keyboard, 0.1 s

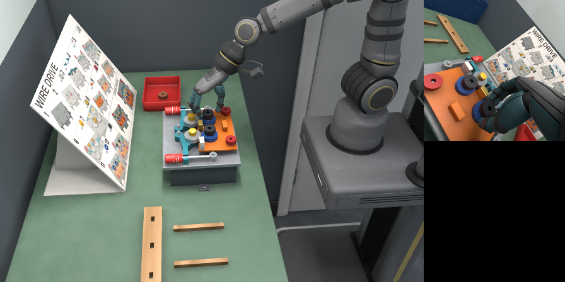R -8 638 851, 1 100 0, -95 2 -32, 34, tips 12 16 105, 20 62 105, 6 62 105. Base. Camera 1583, 0 66 76, 100 0 0

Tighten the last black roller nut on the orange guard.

> q12
